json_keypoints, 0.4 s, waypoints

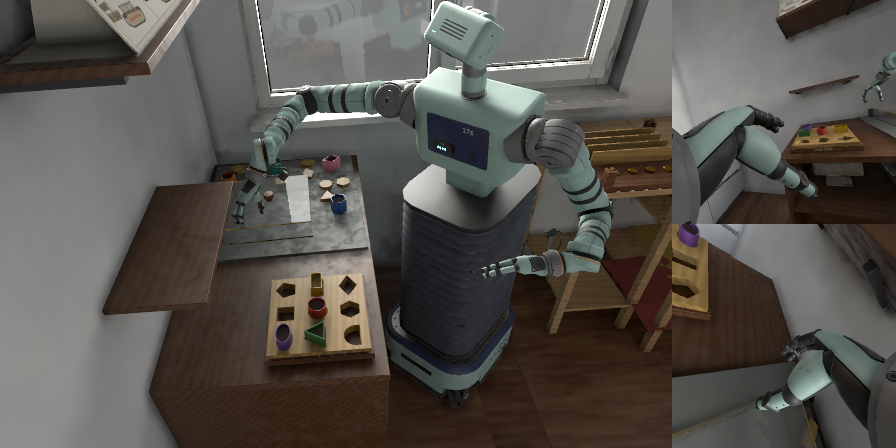R 531 -426 139, 0 1 -100, 100 -4 0, 64, tips 13 1 105, 20 78 106, 5 77 105. L 308 248 163, 27 -74 -62, -84 14 -53, 81, tips 13 10 103, 18 -89 104, 3 -90 105. Base. Camera 1148 553 1005, -55 -55 -63, -67 74 -6
{"right": {"points": [530.4, -427.4, 259.5, 488.8, -424.3, 139.4, 572.8, -427.3, 139.6], "thumb": [12.7, 0.8, 105.0], "index": [19.7, 77.7, 105.6], "middle": [5.2, 77.4, 105.3]}, "left": {"points": [276.3, 336.6, 237.4, 266.4, 254.6, 136.8, 350.6, 240.8, 190.1], "thumb": [12.8, 10.3, 103.3], "index": [17.8, -89.0, 104.3], "middle": [3.4, -89.5, 105.2]}, "base": [0.0, 0.0, 0.000]}

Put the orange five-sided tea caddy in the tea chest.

{"right": {"points": [468.3, -564.2, 252.0, 430.3, -545.4, 132.0, 506.2, -582.2, 131.9], "thumb": [12.9, 0.7, 105.0], "index": [19.6, 77.9, 105.6], "middle": [5.2, 77.6, 105.3]}, "base": [-0.2, -0.2, 0.000]}
